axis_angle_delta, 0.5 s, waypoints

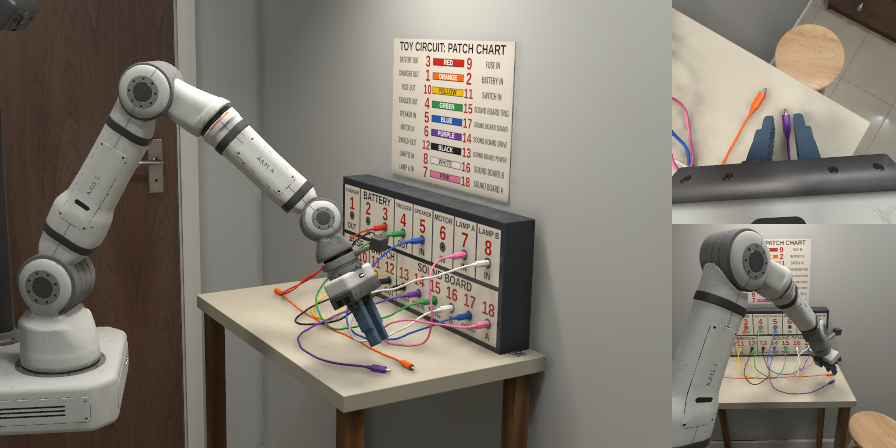R 625 -208 65, 41 -28 -87, -55 -83 1, 21. Base. Camera 327 -1771 592, 14 97 -20, 99 -14 1

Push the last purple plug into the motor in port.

position: -0.1 -0.1 -4.1
base: 0.0 0.0 0.0
